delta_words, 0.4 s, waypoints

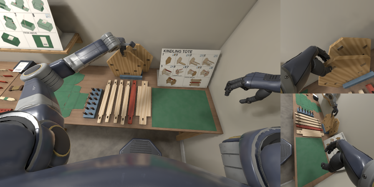R 388 366 196, 0 100 1, -72 -1 69, 41, tips 15 19 124, 24 74 125, 7 75 125, -10 40 66, -21 39 60. L -117 468 603, 2 97 25, -6 25 -97, 15, tips 15 -30 124, 24 -60 126, 6 -60 126, -10 -40 66, -21 -39 60. Base. Head 4 60. Camera 1604, 0 87 50, 100 0 0

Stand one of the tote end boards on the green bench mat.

R right 0 close 1t500500500i500500500m500500500r500500500l500500500 L up 11 close 15t503468486i497516493m499515492r500500495l501500496 B500500500 E499500
